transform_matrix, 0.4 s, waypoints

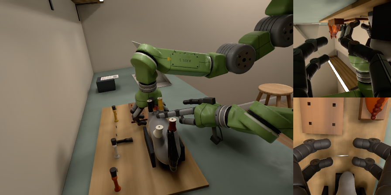R 578 -300 21, -2 -24 -97, -100 7 0, 33, tips 19 -25 131, 18 25 131, -18 24 131, -18 -24 131. L 489 -214 80, 32 -92 -21, 95 32 6, 21, tips 18 4 145, 18 -33 147, -18 -33 146, -18 109 122. Base. Camera 733 260 359, -24 -89 -38, -94 31 -12
right matrix: -0.071 -0.997 -0.016 0.578 -0.968 0.073 -0.241 -0.300 0.242 -0.002 -0.970 0.021; gripper: 0.033; thumb: 0.019 -0.025 0.131; index: 0.018 0.025 0.131; middle: -0.018 0.024 0.131; ring: -0.018 -0.024 0.131
left matrix: -0.011 0.946 0.324 0.489 0.223 0.318 -0.921 -0.214 -0.975 0.062 -0.214 0.080; gripper: 0.021; thumb: 0.018 0.004 0.145; index: 0.018 -0.033 0.147; middle: -0.018 -0.033 0.146; ring: -0.018 0.109 0.122
base: 0.000 0.000 0.000

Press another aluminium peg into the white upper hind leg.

right matrix: -0.072 -0.997 -0.016 0.579 -0.968 0.074 -0.242 -0.303 0.242 -0.002 -0.970 0.014; index: 0.018 0.024 0.131; ring: -0.018 -0.025 0.130
left matrix: -0.092 0.948 0.304 0.486 0.203 0.316 -0.927 -0.213 -0.975 -0.023 -0.222 0.066; gripper: 0.022; thumb: 0.018 0.005 0.145; middle: -0.018 -0.033 0.147; ring: -0.018 0.107 0.124
